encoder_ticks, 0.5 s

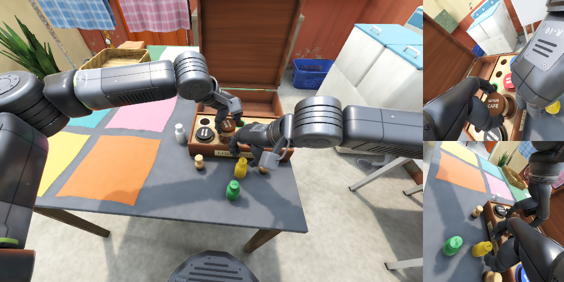R joints 103 46 -93 128 71 -58 39, 413 -60 895, 0 0 -100, 65 76 0, 40, tips 15 20 124, 24 74 125, 6 74 125, -10 41 66, -21 40 59. L joints 103 28 -89 102 74 -62 37, 516 -6 918, 0 1 -100, -74 67 1, 48, tips 16 -16 124, 24 -79 126, 6 -79 125, -10 -43 56, -22 -42 51. Torso joints 202. Base. Head 5 42. Camera 144 6 1282, 64 6 -77, 9 -100 -1
3220,2571,994,3501,2857,1388,2490,40,15,20,124,24,74,125,6,74,125,-10,41,66,-21,40,59,3219,2368,1032,3212,2888,1345,2469,48,16,-16,124,24,-79,126,6,-79,125,-10,-43,56,-22,-42,51,202,0,0,2048,2104,2527

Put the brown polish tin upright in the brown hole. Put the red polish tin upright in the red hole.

3186,2571,979,3501,2809,1404,2500,39,15,20,124,24,75,125,6,75,125,-10,41,66,-21,40,60,3190,2356,1020,3212,2845,1365,2487,34,17,-34,122,22,-71,125,6,-70,123,-10,-43,56,-22,-42,51,202,0,0,2048,2105,2527
